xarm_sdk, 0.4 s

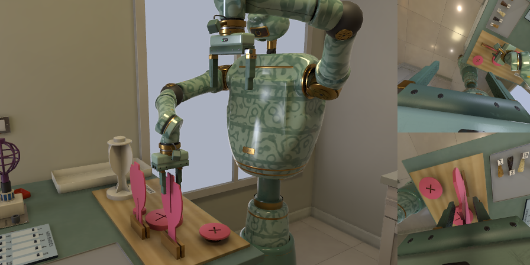R 515 -12 233, 0 1 -100, 98 -18 0, 42. L 488 217 577, 1 0 -100, 0 -100 0, 110. Base. Camera 1096 782 628, -65 -73 -21, -75 66 0
right.set_servo_cartesian([514.7, -12.2, 232.7, -179.9, -0.6, 79.9])
right.set_gripper_position(325)
left.set_servo_cartesian([487.6, 216.8, 577.2, 180.0, -0.7, 0.2])
left.set_gripper_position(850)
base.move(0.0, 0.0, 0.0)

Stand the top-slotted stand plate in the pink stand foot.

right.set_servo_cartesian([514.6, -12.5, 229.5, -180.0, -0.7, 79.9])
left.set_servo_cartesian([487.4, 216.6, 577.3, 180.0, -0.7, 0.2])
